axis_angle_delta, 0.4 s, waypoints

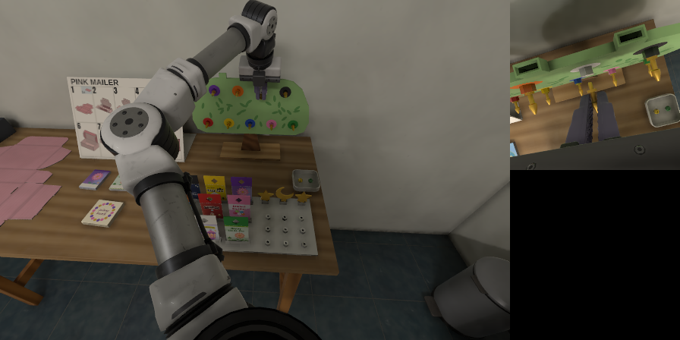R 910 2 1032, 36 -3 -93, -9 -100 0, 8. Base. Camera 252 2 1342, 72 2 -69, 3 -100 0

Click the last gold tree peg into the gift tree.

position: 1.2 0.0 0.0; rotation: -0.07 0.99 0.15 0.5; gripper: 0.0
